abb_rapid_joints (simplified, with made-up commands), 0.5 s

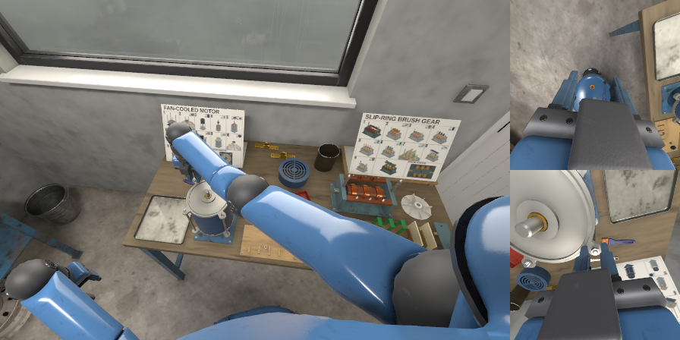R joints -30 55 35 0 -90 -128, 632 100 258, 0 1 -100, 37 93 1, 21. L joints 42 -6 122 0 -107 0, 333 442 224, 13 12 -98, 67 -75 0, 58. Torso joints 835. Base. Head -13 53. Camera 103 -16 953, 59 -13 -80, -22 -98 0
T_ROB_R: MoveAbsJ [-29.7,54.7,35.1,0.4,-89.6,-128.5], v10, fine, tool0;
T_ROB_R: g_MoveTo 20.9;
T_ROB_L: MoveAbsJ [41.8,-5.8,122.4,-0.2,-106.7,-0.2], v10, fine, tool0;
T_ROB_L: g_MoveTo 57.5;
Set_torso [835.0];
Set_base [0.0,0.0,0.0];
Set_head [-12.6,52.8];

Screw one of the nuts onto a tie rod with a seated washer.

T_ROB_R: MoveAbsJ [-29.6,54.9,34.9,0.6,-89.6,-131.0], v10, fine, tool0;
T_ROB_R: g_MoveTo 0.0;
Set_base [-0.2,0.0,0.0];
Set_head [-12.5,52.7];
